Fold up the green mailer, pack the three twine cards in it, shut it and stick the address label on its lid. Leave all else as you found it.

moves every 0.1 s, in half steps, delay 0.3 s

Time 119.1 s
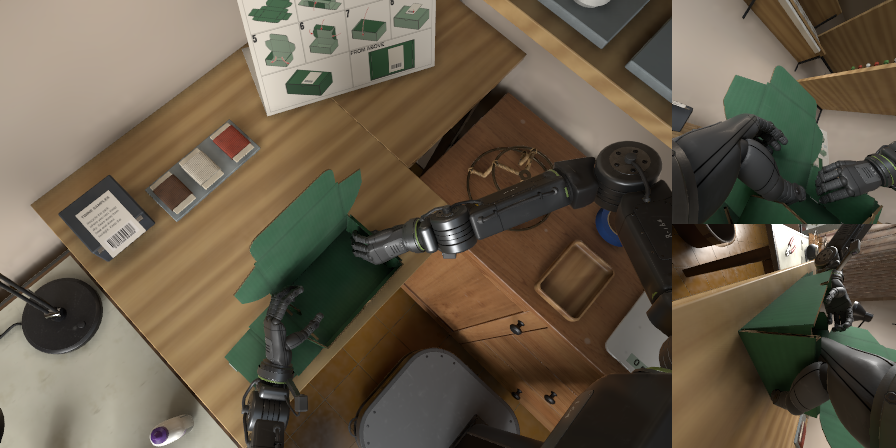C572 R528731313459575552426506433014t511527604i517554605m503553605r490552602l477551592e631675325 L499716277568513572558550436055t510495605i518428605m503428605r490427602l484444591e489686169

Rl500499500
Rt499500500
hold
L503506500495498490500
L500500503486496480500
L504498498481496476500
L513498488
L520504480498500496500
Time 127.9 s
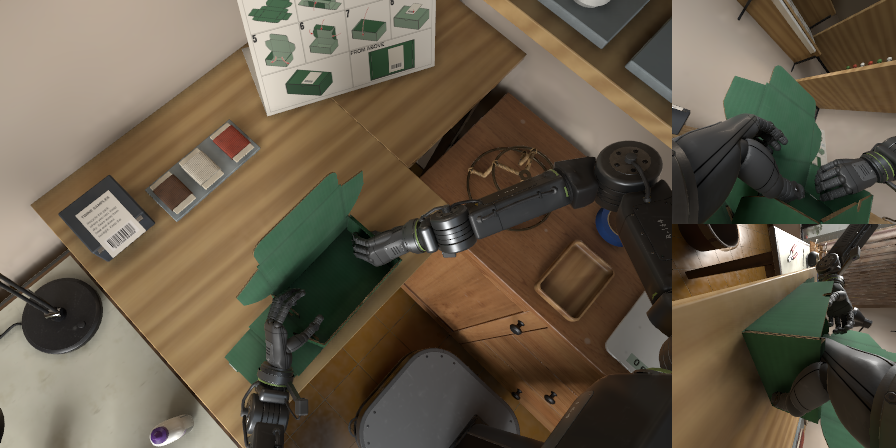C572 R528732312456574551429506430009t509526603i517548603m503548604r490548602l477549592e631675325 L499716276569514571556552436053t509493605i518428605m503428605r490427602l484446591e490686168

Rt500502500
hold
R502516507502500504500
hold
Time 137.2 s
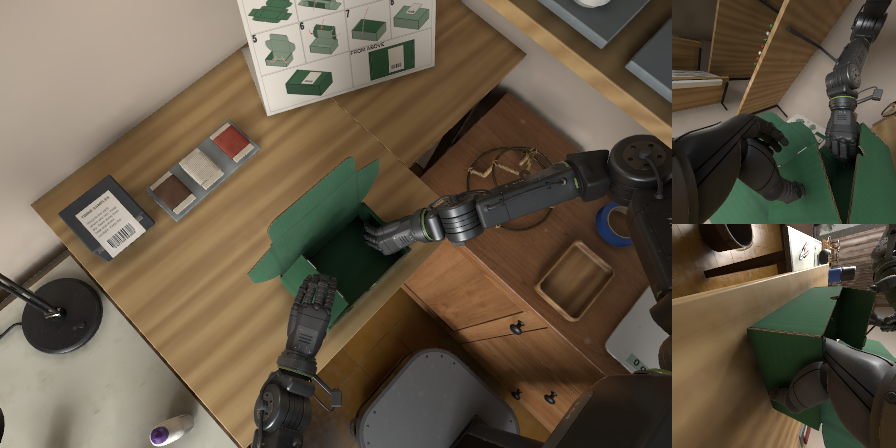C572 R534732318461574555430514430004t514528604i520545605m504544605r490543601l478544591e634671326 L508706281522565573481576438049t510492605i518430605m503431605r490430602l477428592e487677163

L486476483483490504500t503503500
L466440460469480508500t502504500
L447432439463474510500t501505500
L434446426467470508500t501505500
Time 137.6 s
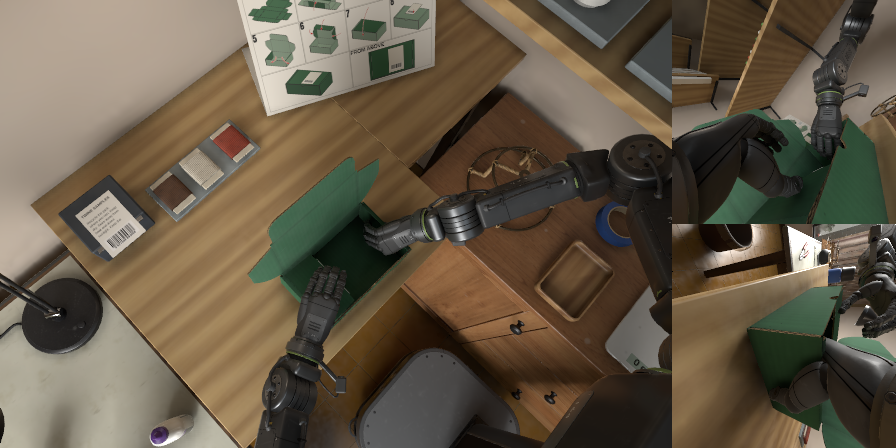C572 R534732318461574554430514430004t514528604i520545605m504544605r490543601l478544591e634671326 L511712284524566571479575437043t513486604i518430605m503431605r490430602l477428592e487679169

L425470418478470505500t500504500
L422486413489470501500t500503500
L420502411497472500500t499500500
L425516415497474500500
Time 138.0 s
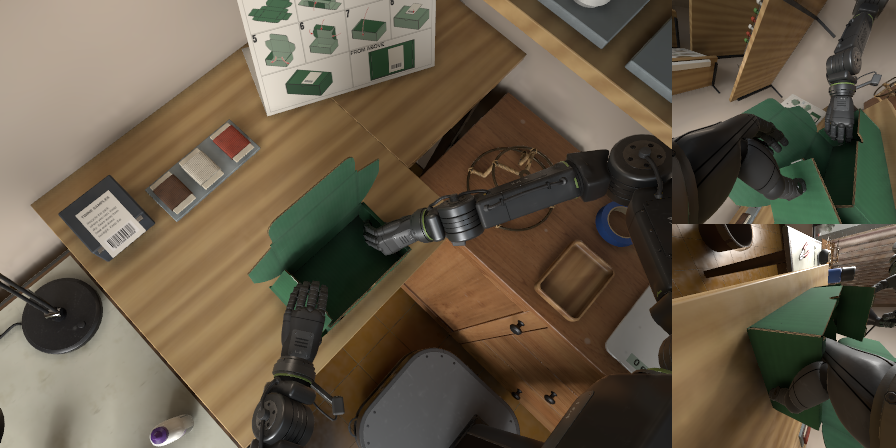C572 R534732318461574554430514430004t514528604i520545605m504544605r490543601l478544591e634671326 L501703274511579560486561422048t514491604i518430605m503431605r490430602l477428592e484665161

L441546442492480501500
L462568473486484501500
L483560496487490500500
L494534500492496501500
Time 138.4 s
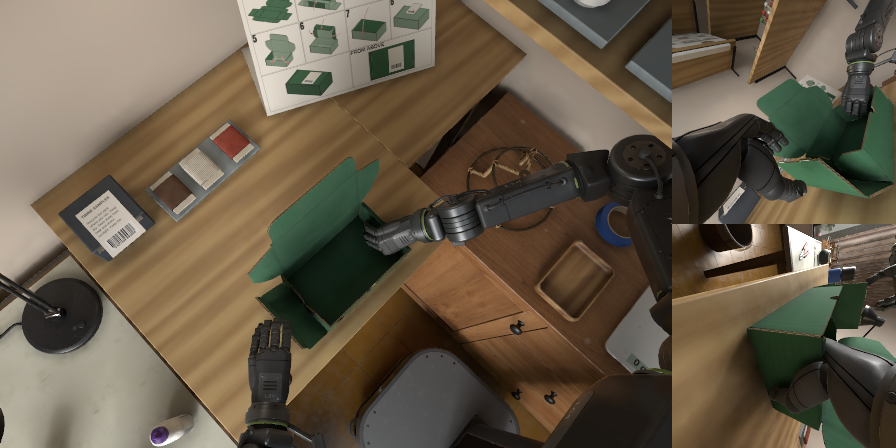C572 R534732318461574555430514430004t514528604i520545605m504544605r490543601l478544591e634671326 L487704258500581559500559419049t513492604i518430605m503431605r490430602l477428592e489661145

hold
hold
hold
hold
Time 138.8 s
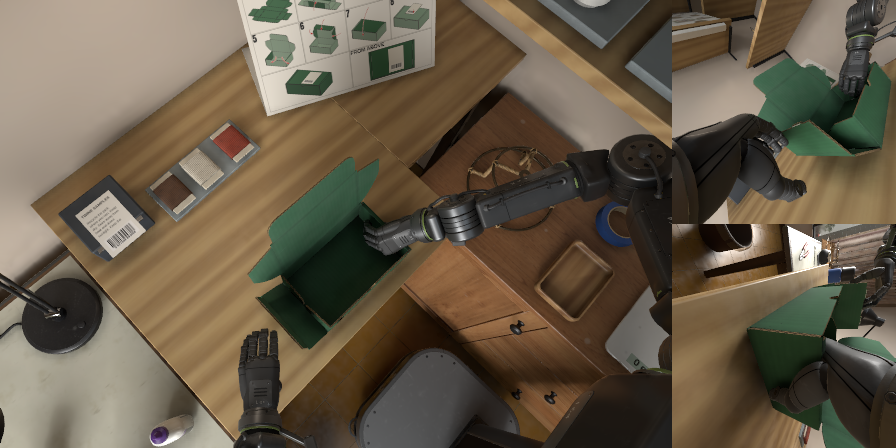C572 R534732318461574555430514430004t514528604i520545605m504544605r490543601l478544591e634671326 L483713256497585553504553415048t513492604i518430605m503431605r490430602l477428592e490664144

hold
L502498504
hold
hold
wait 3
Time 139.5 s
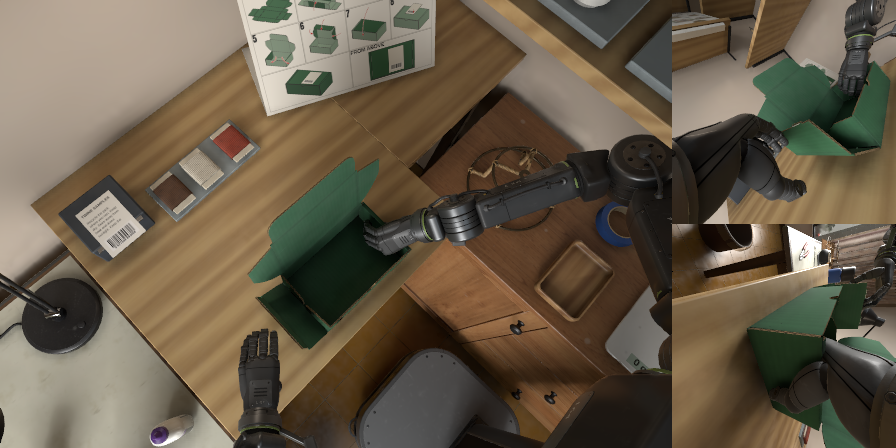C572 R534732318461574554430514430004t514528604i520545605m504544605r490543601l478544591e634671326 L483713256497585553504553415048t513492604i518430605m503431605r490430602l477428592e489664144

Le504516498
hold
L502500501e508526494
Le509528492
Le512536492
Le514540493
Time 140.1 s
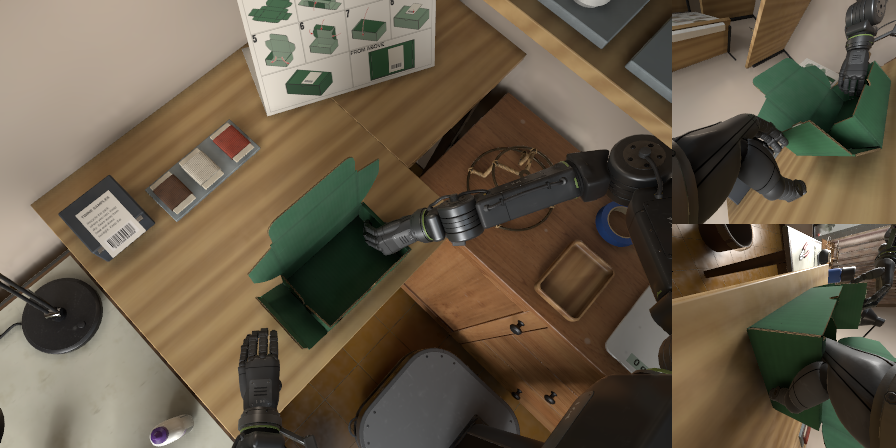C572 R534732318461574555430514430004t514528604i520545605m504544605r490543601l478544591e634671326 L483713257497585553504553415048t513492604i518430605m503431605r490430602l477428592e490666143

Le515540492
hold
hold
hold
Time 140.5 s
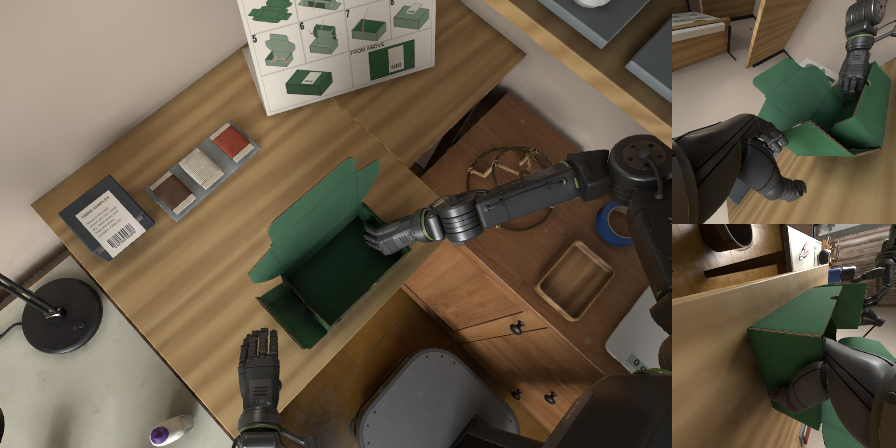C572 R534732318461574554430514430004t514528604i520545605m504544605r490543601l478544591e634671326 L483713257498585553504553415048t513492604i518430605m503431605r490430602l477428592e492671142

hold
L507508511500504500500
L514514520500510500500e494512519
L529506537500520500500
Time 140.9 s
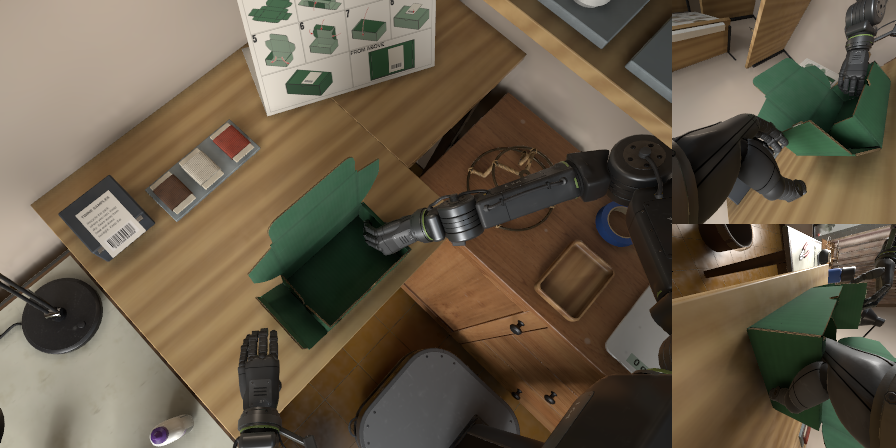C572 R534732318461574555430514430004t514528604i520545605m504544605r490543601l478544591e634671326 L483713257497585553504553415048t513492604i518430605m503431605r490430602l477428592e493674142

L537494549500530500500
L540488561502546504500
L539490565508560509500
L540496571518566513500
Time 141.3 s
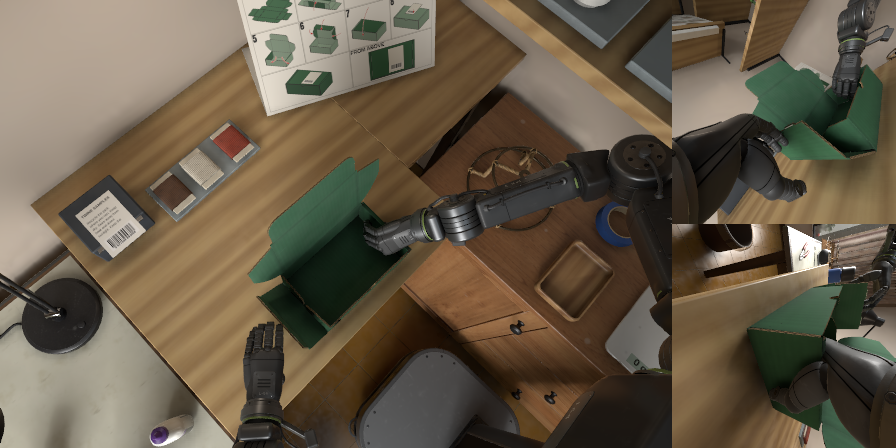C572 R534732318461574555430514430004t514528604i520545605m504544605r490543601l478544591e634671326 L487714262503585553496553415048t513492604i518430605m503431605r490430602l477428592e491676147

L540506573524568518500
L534524574522564524500
L530540570515556531500
L521542549504540529500
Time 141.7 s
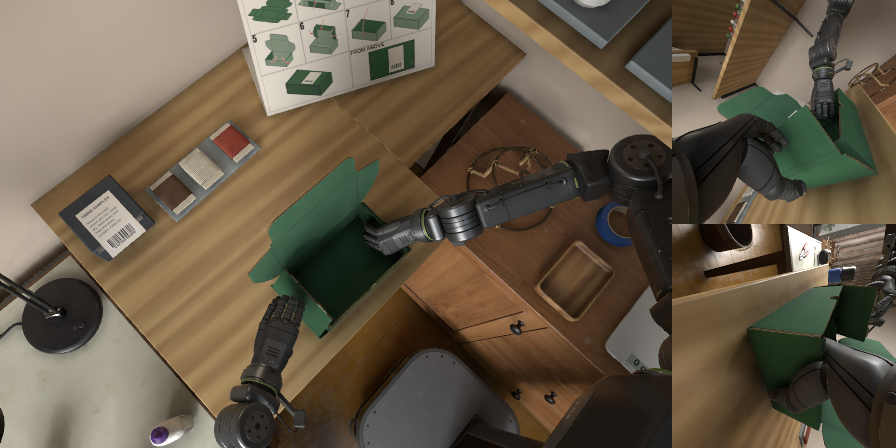C572 R534732318461574555430514430004t514528604i520545605m504544605r490543601l478544591e634671326 L494713273517582555462557427048t513492604i517431605m503431605r490430602l477428592e492688162

L515534526494522526500
L509526508488510524500
L507522501486504522500
L504516501490502515500
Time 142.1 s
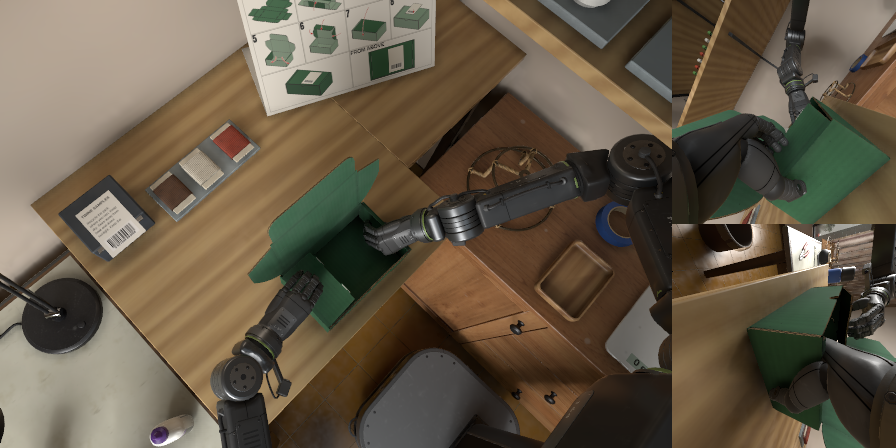C572 R534732318461574554430514430004t514528604i520545605m504544605r490543601l478544591e634671326 L498720283519582554435552444048t513492604i517430605m503431605r490430602l477428592e493693177

Li501501500
hold
L500500500499500502500
hold
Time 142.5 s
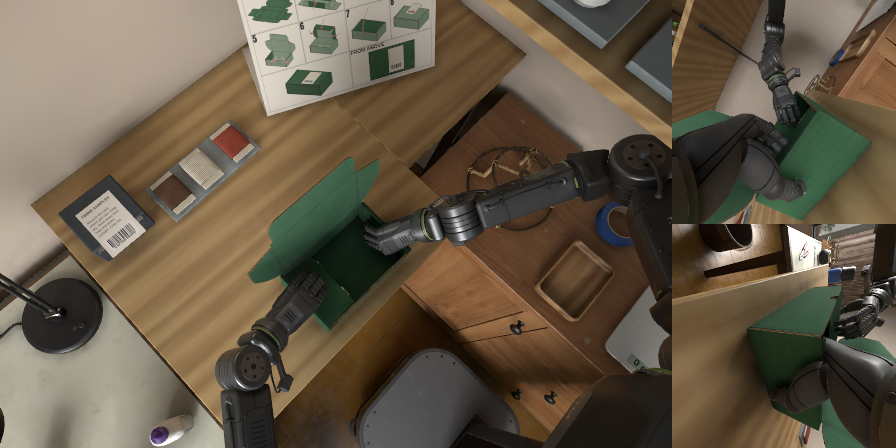C572 R534732318461574554430514430004t514528604i520545605m504544605r490543601l478544591e634671326 L499723283512586549430542443049t513492604i517430605m503431605r490430602l477428592e492692178

L502502501499500502500t500497500m500503500r500503500l499503500
L503508503494502508500t500491500m500508500r500508500l499508500
L503516505489502517500t500488500i500501500m500512500r500512500l500512500e490480512
L502520504486498525500t500488500i499500500m500504500r500512500l500512500
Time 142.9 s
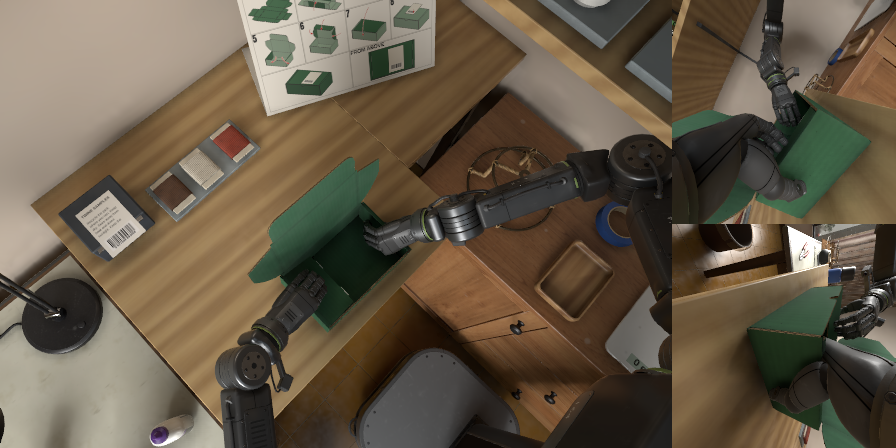C572 R534732318461574555430514430004t514528604i520545605m504544605r490543601l478544591e634671326 L499723283512587549429542443048t513491604i518430605m503431605r490430602l477429592e492691178

L500522503487494528500t500497500i500503500r500501500l500501500
L502524501485492530500t500496499i500504500m500501499
L502526501485490530500t501495499i500507500m500505499r500498500l500497500
L499522502488490529500r500502500l500501500
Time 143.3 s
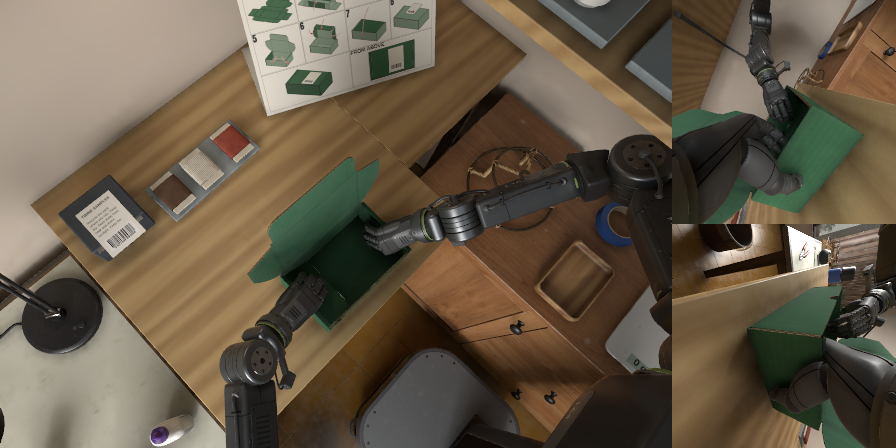C572 R534732318461574555430514430004t514528604i520545605m504544605r490543601l478544591e634671326 L498725283503590543426531441037t513483605i517430605m503437606r490442602l477441592e491689180

L500518500491490526500t501495499m500505499
L500514500493492523500t500493499i500504500m500505500r500503500l500503500
L498512499496492520500t500492498i500504499l500503500
L498508499497494516500t500492499i500505499m500505500r500502500l500503500
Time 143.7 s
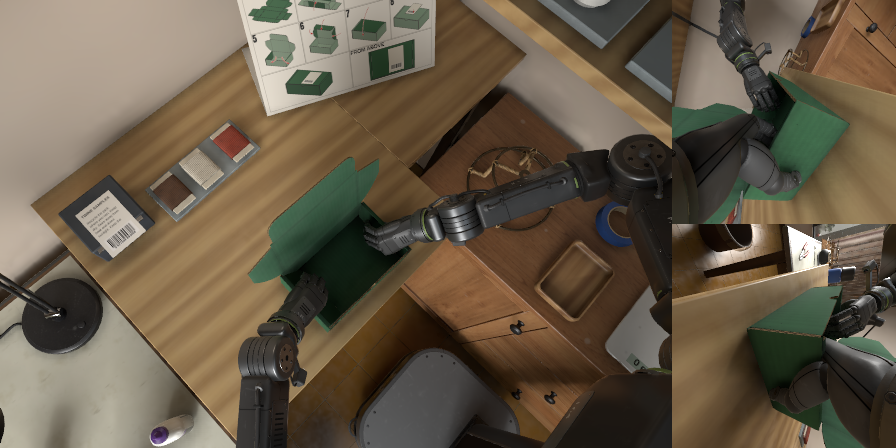C572 R534732318461574555430514430004t514528604i520545605m504544605r490543601l478544591e634671326 L498729283485592536425513435030t513480604i517436605m503439605r490440602l477438592e489685180

L498506499498494514500t501491498i500505499m501505499r500503500l500503500
L498508499496494515500t501492498i500505499m501506498
L496508499497492516500t501490497i500507499m501507498l500502500
L494510498503494518500t502489497m500508498r500504499
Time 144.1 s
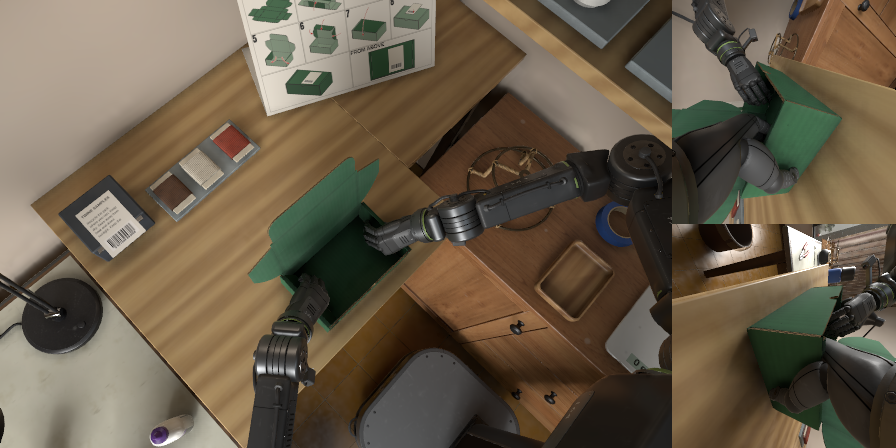C572 R534732318461574555430514430004t514528604i520545605m504544605r490543601l478544591e634671326 L497731282472590533428503431022t512475603i517439605m503442605r490443602l477442592e488684180

L492510494509496518500t502488497i500507499
L492510494513498519500t502487496i500508498
L492510494513498519500t502487496m500509498r500504499
L491510495512496520500t502486495i500510498
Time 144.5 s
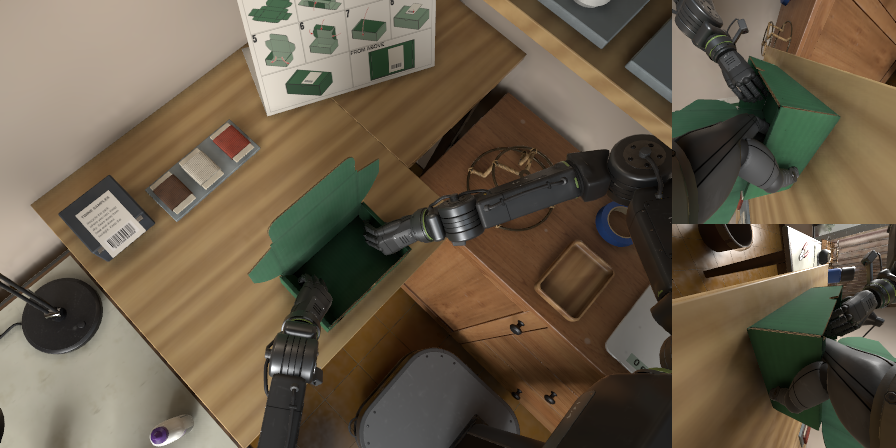C572 R534732318461574554430514430004t514528604i520545605m504544605r490543601l478544591e634671326 L497731282461586533430496429021t513474603i517440605m503442605r490445603l477444592e488684179

L491512495510496519500t502485495m500510497
L490510497507496514500t502485495i500511498
L490510497t502484495i500512498m501511497r501505498
Lt503483493i499513497
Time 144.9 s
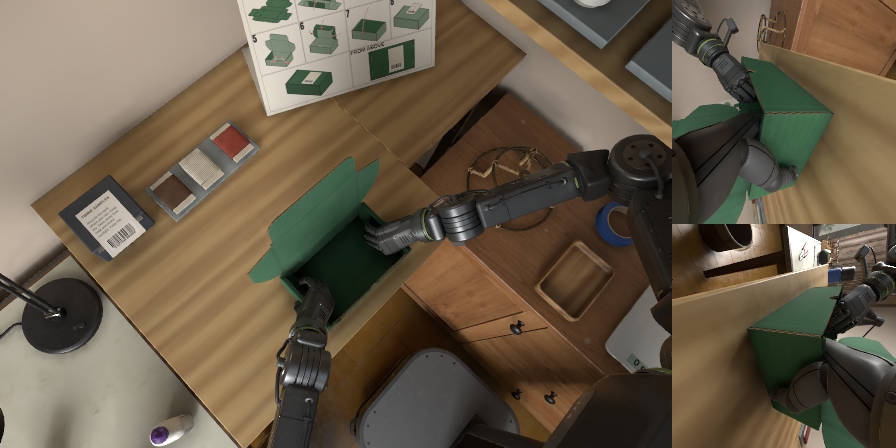C572 R534732318461574554430514430004t514528604i520545605m504544605r490543601l478544591e634671326 L497731282452578540431495428020t513473603i518439604m503441605r489445603l477444592e489686176

Lt503482493i499514497m501512496
L490510497
Lt503480492i500515497m500513496
hold
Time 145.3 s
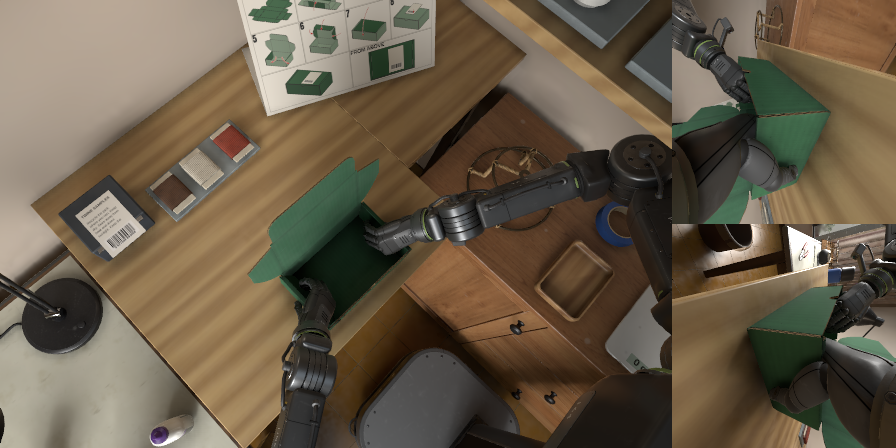C572 R534732318461574554430514430004t514528604i520545605m504544605r490543601l478544591e634671326 L497731282450576541432495427020t513472603i517439604m503441605r490445602l477444592e490687176

Lt503479491i500516497
Lt503478490i500516496m501513495
L492502501496496499500t504477489
L495492503493498496500t504477489r500504499
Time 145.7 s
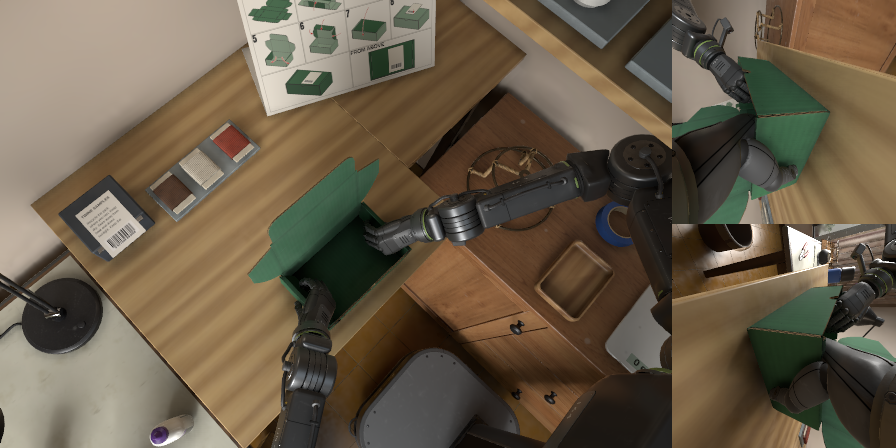C572 R534732318461574554430514430004t514528604i520545605m504544605r490543601l478544591e634671326 L497731282450576541432495427017t513472603i517441605m503443605r490446602l477444592e490687176

L497490503t504476489i499515496m501512496r500504499l500502500
L500488503t503476489m500511496r500504499l500503500
Lm500509498r500504499l500504500
Lt502480491i500508498l500504500
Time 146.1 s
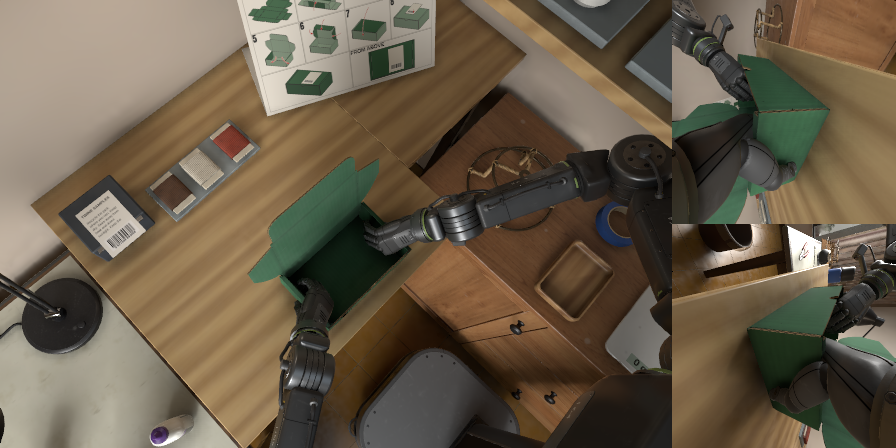C572 R534732318461574554430514430004t514528604i520545605m504544605r490543601l478544591e634671326 L495730281451578538432493427005t514467601i518450603m504449603r490449601l477444592e489686176

Lt501483493i500506499m500508498
Lt501487495i500503499m500505499
Lt500491497i500501500m500503499r500501500
Lt499495498i500498500m501502499
Lt499498500i500496501m501501500
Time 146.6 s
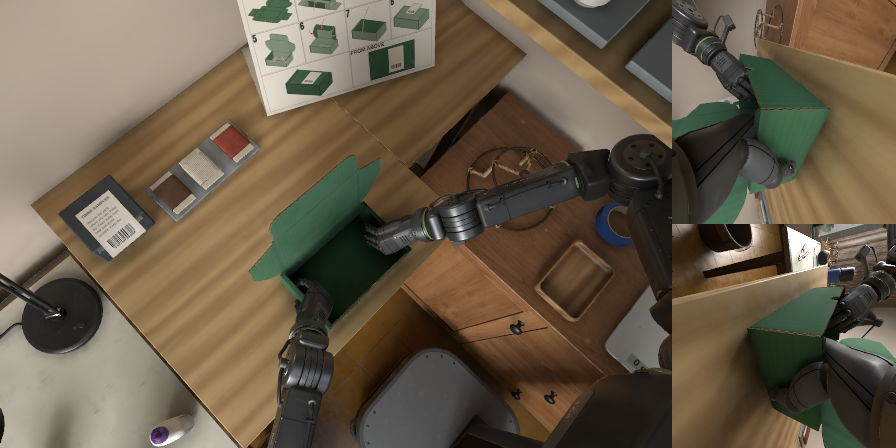C572 R534732318461574554430514430004t514528604i520545605m504544605r490543601l478544591e635671326 L496729281451578538432493427005t514468603i517450604m503450605r490450601l477449592e489686177

Lt499500500i500496501
Lt499501500i500498500
Li500501500m500503499r501500500l500502500
Lt500499500i500501500r500499501
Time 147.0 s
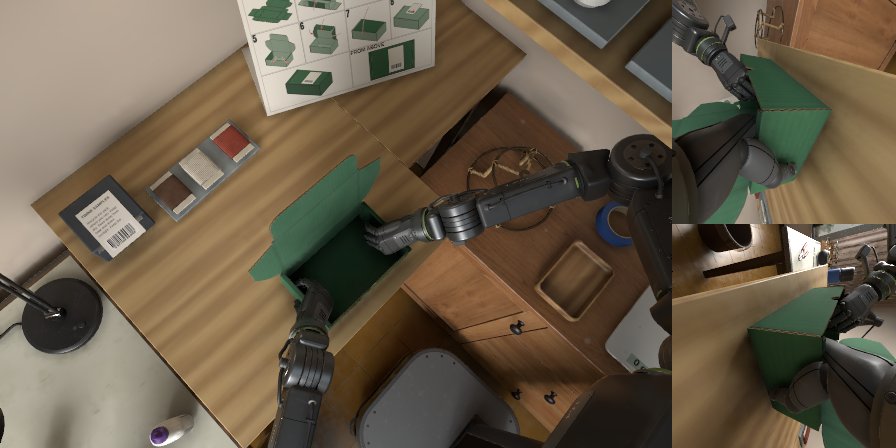C572 R534732318461574554430514430004t514528604i520545605m504544605r490543601l478544591e635671326 L496729282451578538432493427008t513470603i517448604m504450605r489450601l477450592e489686177

L500506500502498501500t500498500m500502499
L500516500505498504500
L501522498506500505500r500501500
L501524498506500505500
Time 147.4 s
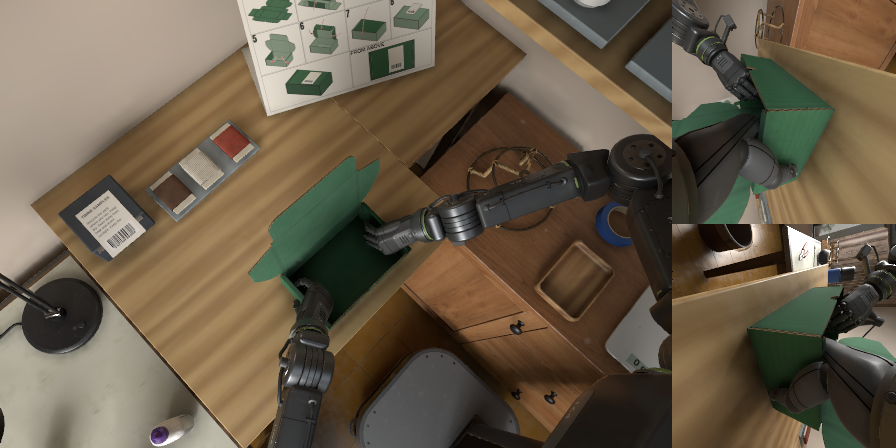C572 R534732318461574554430514430004t514528604i520545605m504544605r490543601l478544591e634671326 L496729282451578538432493427010t513471604i517447605m504450605r490449602l477451592e489686177

L501518498
hold
L500512500
Lt501499500m499500500
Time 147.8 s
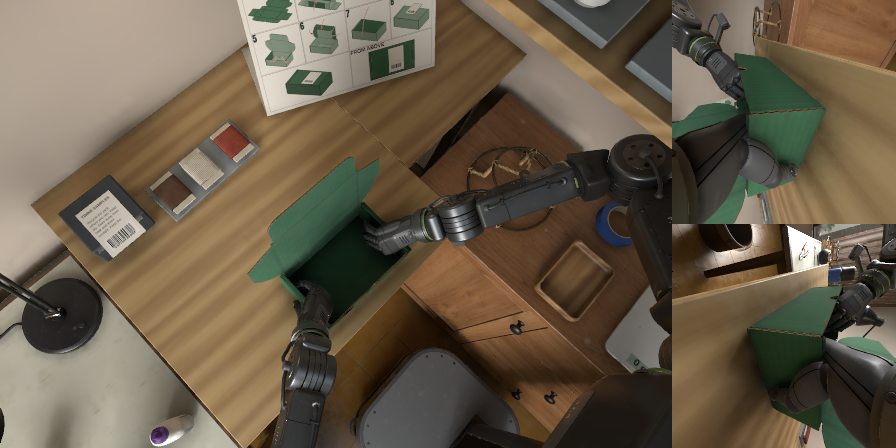C572 R534732318461574555430514430004t514528604i520545605m504544605r490543601l478544591e634671326 L496732282449576541433494426009t512471604i517447605m504451605r490450602l477451592e490688176

Li500499500
Lt501500500
L500510500t501494498i500502500m500501500r500501500
Lt502487495i500506498m501503499r500502499
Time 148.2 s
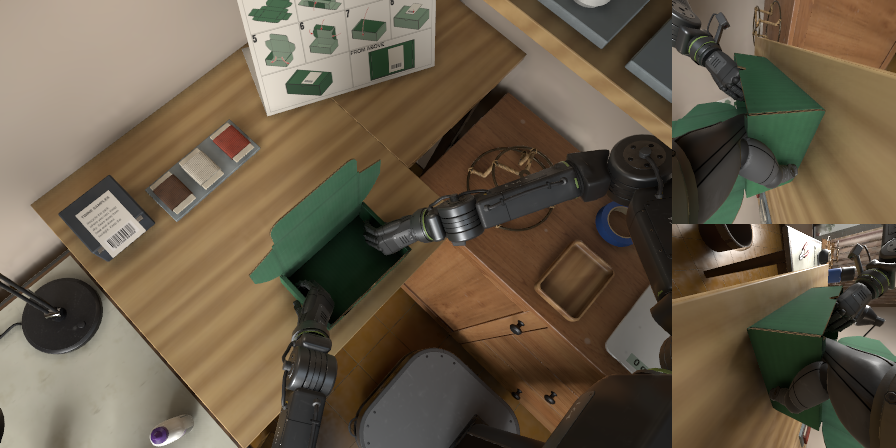C572 R534732318461574555430514430004t514528604i520545605m504544605r490543601l478544591e634671326 L496732282449576540433494426010t513472604i517446605m503451605r490450602l477451592e490688176

L500510500502500504500t502481492i500509497m501505498r500503499
Lt502482493
L500512500m500505498
L500514500i500504499
L500518500
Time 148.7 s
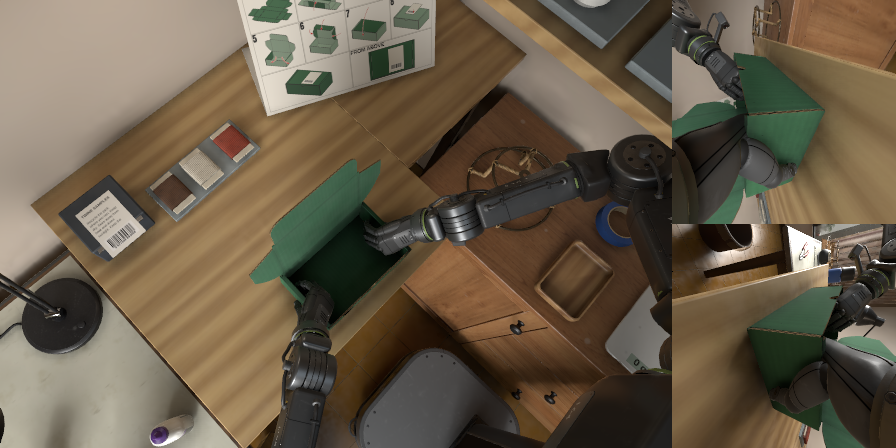C572 R534732318461574555430514430004t514528604i520545605m504544605r490543601l478544591e634671326 L496732282449576540433493426005t513469603i517452603m504451604r490451602l477451592e490688176

L500520500
L498522499t502482493
hold
hold
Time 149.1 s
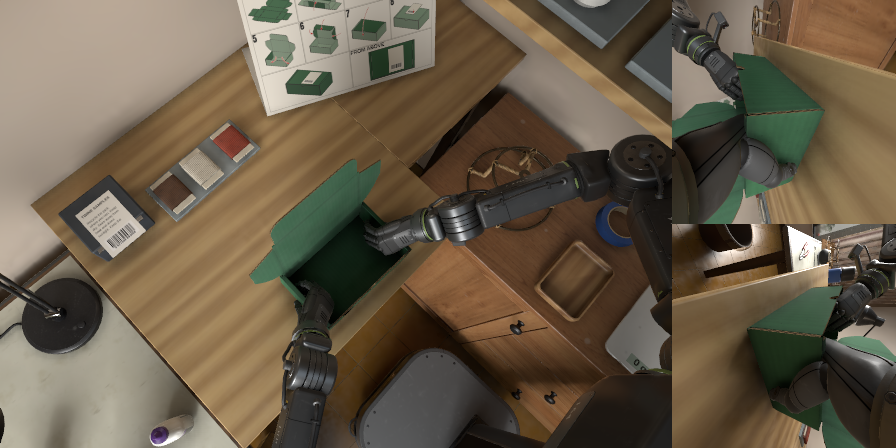C572 R534732318461574555430514431004t514528604i520545605m504544605r490543601l478544591e634671326 L496733282449576540433493426005t512469604i518452603m503452604r489451602l477451592e490688176

hold
hold
L499502502500500500500
hold
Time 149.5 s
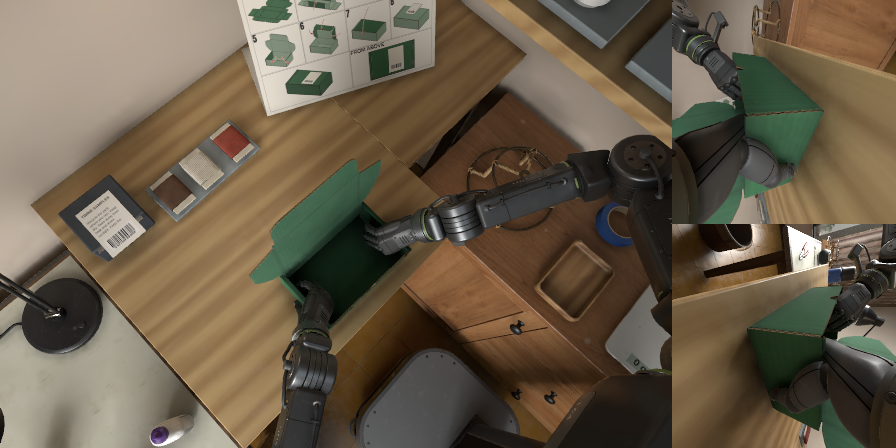C572 R534732318461574555430514430004t514528604i520545605m504544605r490543601l478544591e634671326 L496733282449577539433493426005t511469603i518452603m503452604r489451602l477451592e490688176

hold
hold
L502500501500500500500
hold
hold
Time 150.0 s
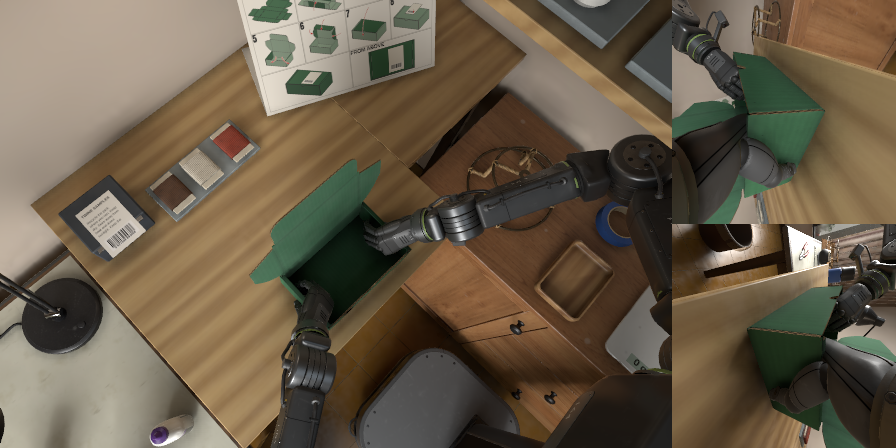C572 R534732318461574555430514431004t514528604i520545605m504544605r490543601l478544591e634671326 L496733282449577539433493426005t512469603i518452604m503451605r489451602l477451592e490688176

hold
hold
L502500501
hold
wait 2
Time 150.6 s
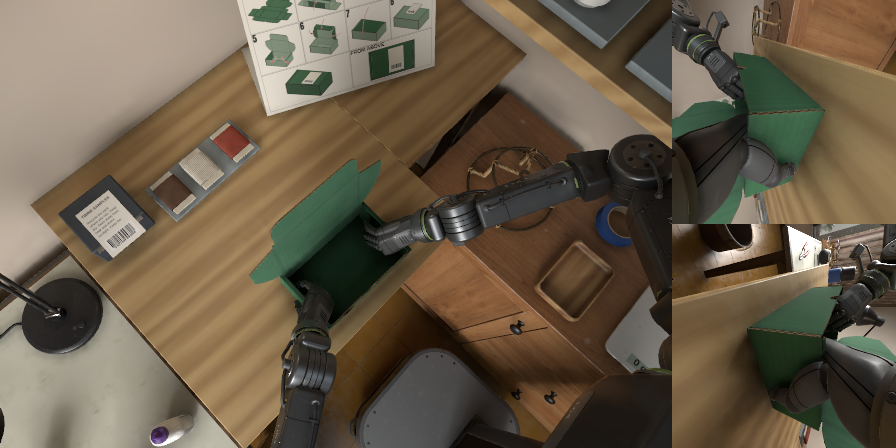C572 R534732318461574555430514431004t514528604i520545605m504544605r490543601l478544591e634671326 L496732282450577538433493426005t512469604i518451604m503451605r489451602l477451592e490688176

Lt501489496i500503499m500503499
R505514504 L503496500501502498500t500497499i500501500m500501500r500501500
L506470490506514484500t500501500i500499500m500499500r500499500l500499500
L508440481508524462500t500501500i500498500m500498500r500498500l500498500
L505416478508526447500t500501500i500498500m500498500r500497500l500497500
L500406484506522437500t500502500i500497500m500497500r500497500l500497500
L496408489504518433500t500508500i500492500m500492499r500493500l500491500
L492414491504516430500t500514500i500484500m500487499r500488500l500485500
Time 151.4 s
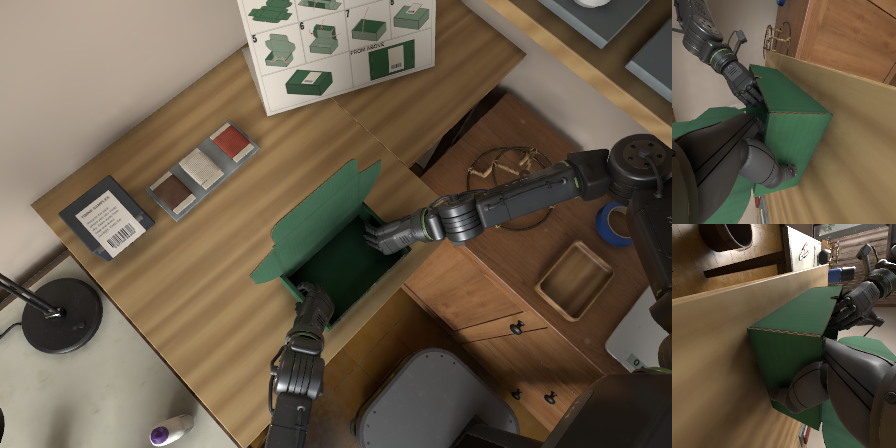C572 R534732318461574555430514430004t514528604i520545605m504544605r490543601l478544591e634671326 L498725279468583545426507434010t512471604i518449604m503449605r489449602l477450592e487681172

L491422492501512430500i500487501m500488500r500489500l499487500
L487428494497506432500t501508501i500494501m500493501l500492500
L488430498488492437500m500498501r500497500
L486432501477480441500
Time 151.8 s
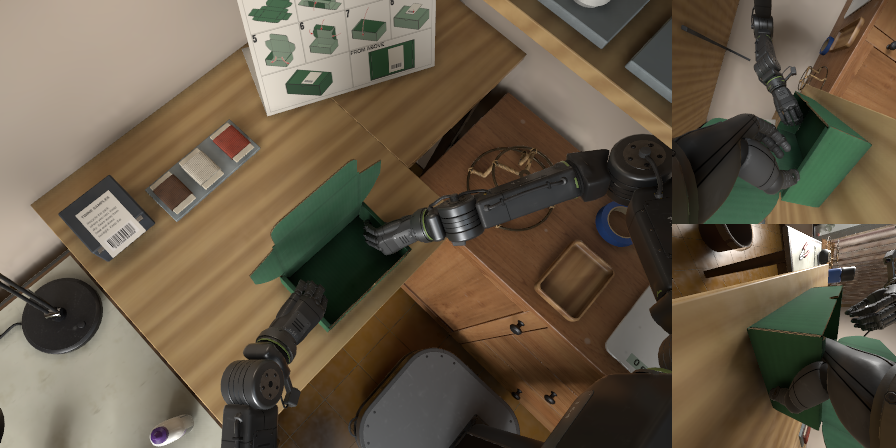C572 R534732318461574555430514430004t514528604i520545605m504544605r490543601l478544591e634671326 L498710277507587548429538441034t512482604i518435605m503437605r489438602l477436592e487680171

L483430504470474443500
L481432507466472445500
L478436510466472445500
L476440513464470446500e490466515
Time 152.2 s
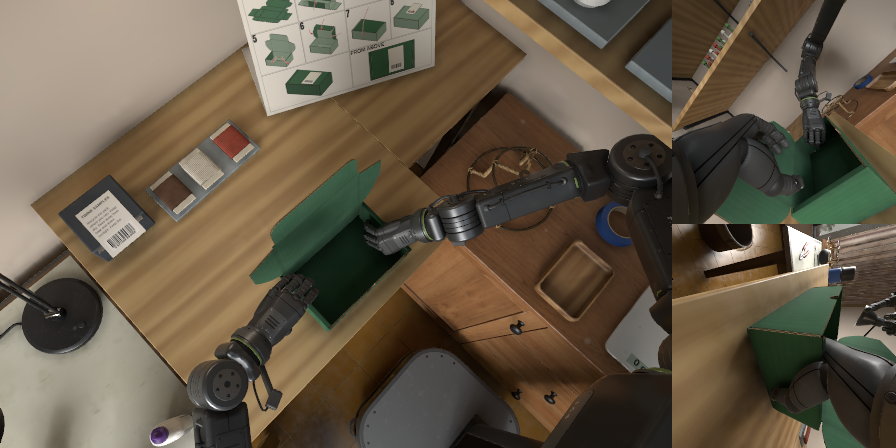C572 R534732318461574555430514430004t514528604i520545605m504544605r490543601l478544591e634671326 L496698277535584541451553431038t513486605i518435605m503435606r489435602l477433592e486678173

L471448515466470447500e490464515
L469456518466470447500
L465468520466470447500
L457480526467472449500
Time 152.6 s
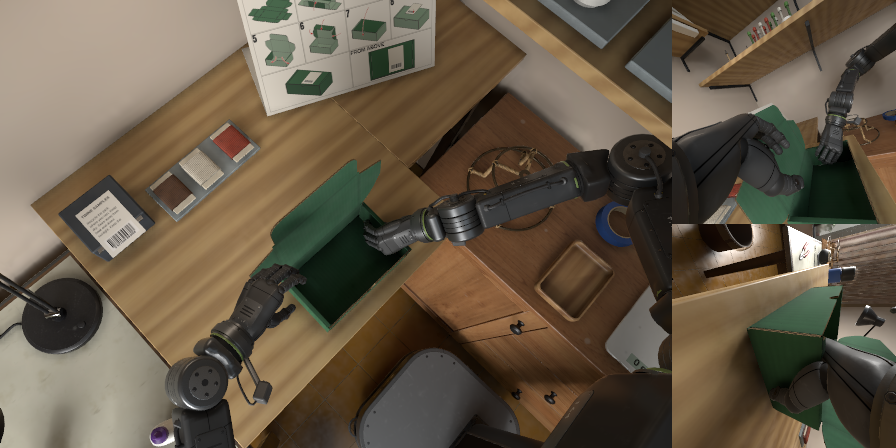C572 R534732318461574555430514430004t514528604i520545605m504544605r490543601l478544591e634671326 L492687278556577531482547414038t513486605i518435605m503435606r489435602l477433592e484672176

L433490545477480465500
L416496562
L432498552
hold
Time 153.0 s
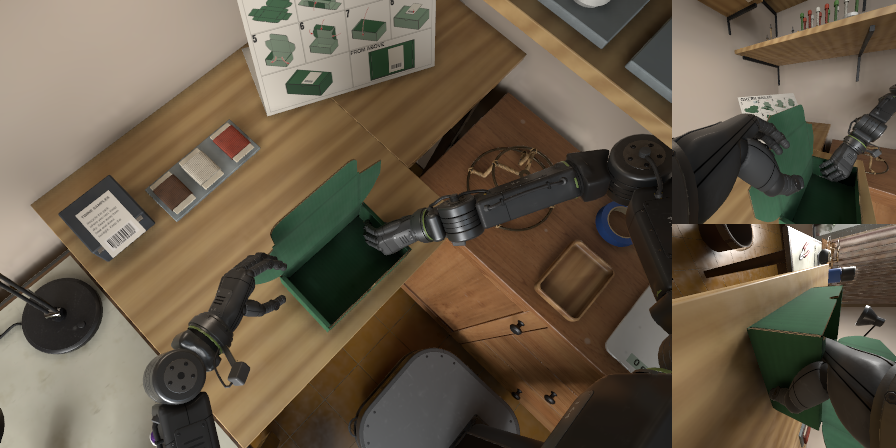C572 R534732318461574555430514431004t514528604i520545605m504544605r490543601l478544591e634671326 L485682283572563528509531405038t513486605i518435605m503435606r489435602l477433592e484669182

L492500509
hold
hold
L521514515
